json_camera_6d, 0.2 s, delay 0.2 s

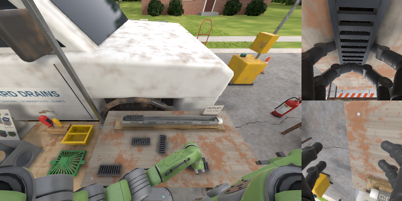R 640 342 520, 42 52 74, -91 26 33, 95, tips 19 -55 147, 18 56 147, -18 56 147, -18 -55 147. L 328 437 677, 44 66 60, 11 -71 70, 49, tips 18 35 146, 18 -29 146, -18 -5 137, -18 5 137. Base. Head 0 45. Camera 1652, 0 -71 -71
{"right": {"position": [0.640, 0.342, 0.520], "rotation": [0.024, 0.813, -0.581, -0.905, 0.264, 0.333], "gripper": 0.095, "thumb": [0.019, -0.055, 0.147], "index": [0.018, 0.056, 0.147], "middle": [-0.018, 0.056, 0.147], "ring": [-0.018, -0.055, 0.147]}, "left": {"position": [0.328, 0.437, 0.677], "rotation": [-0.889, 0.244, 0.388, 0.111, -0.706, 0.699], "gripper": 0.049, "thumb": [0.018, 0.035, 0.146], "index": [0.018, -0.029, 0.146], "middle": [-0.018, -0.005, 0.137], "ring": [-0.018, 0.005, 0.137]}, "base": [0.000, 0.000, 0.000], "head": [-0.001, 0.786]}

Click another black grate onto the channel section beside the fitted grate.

{"right": {"position": [0.640, 0.342, 0.519], "rotation": [0.024, 0.813, -0.582, -0.905, 0.265, 0.333], "gripper": 0.096, "thumb": [0.019, -0.056, 0.147], "index": [0.018, 0.056, 0.147], "middle": [-0.018, 0.056, 0.147], "ring": [-0.018, -0.056, 0.147]}, "left": {"position": [0.292, 0.398, 0.694], "rotation": [-0.886, 0.249, 0.392, 0.103, -0.719, 0.688], "gripper": 0.035, "thumb": [0.019, 0.019, 0.143], "index": [0.018, -0.005, 0.139], "middle": [-0.018, -0.007, 0.141], "ring": [-0.018, 0.007, 0.141]}, "base": [0.000, 0.000, 0.000], "head": [0.001, 0.785]}
